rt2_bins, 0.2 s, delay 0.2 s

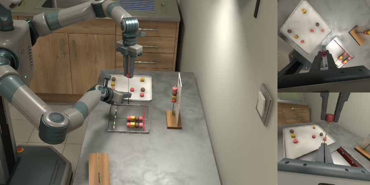R 638 -28 60, 54 72 -43, 80 -60 1, 2. L 639 -26 180, 0 0 -100, 80 -60 0, 21. Base. Camera 695 -1573 1005, 0 86 -51, 100 2 3

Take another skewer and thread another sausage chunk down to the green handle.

0 128 128 128 128 128 128 255 128 128 128 128 128 128 192 128 128 128
